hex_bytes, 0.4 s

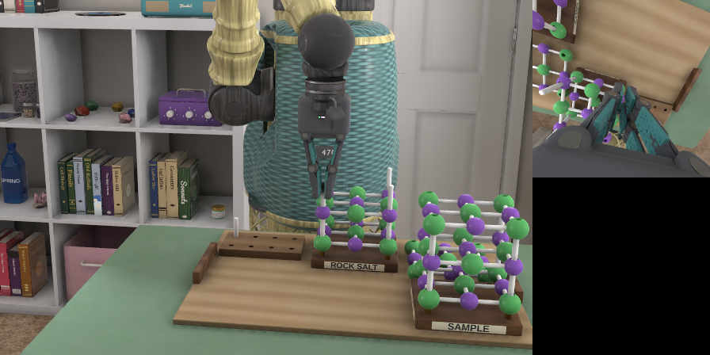R 94 333 1159, 0 100 0, -99 0 14, 7. Camera 490, 0 27 96, 100 -1 0

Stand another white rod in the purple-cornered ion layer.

7F67FE80A800800800D2D
